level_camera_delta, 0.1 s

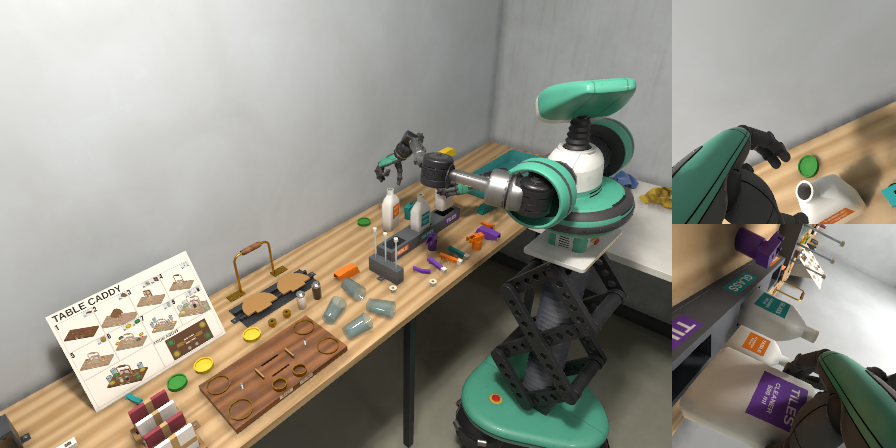R 388 932 1746, -65 25 71, -74 -4 -67, 77, tips 15 1 125, 24 92 125, 6 93 125, -10 43 56, -22 41 51. L 156 875 1731, 0 100 0, 82 0 -58, 59, tips 15 -10 124, 23 -83 126, 6 -83 126, -10 -41 65, -21 -39 59. Base. Camera 1100, -4 52 85, 100 7 0

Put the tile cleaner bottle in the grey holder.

R499515502500499500485t500522500i499490501m500488499r500499500l500500500 L500500500500500500499t500500500i500500500m500501500r500500500l500500500 B500500500
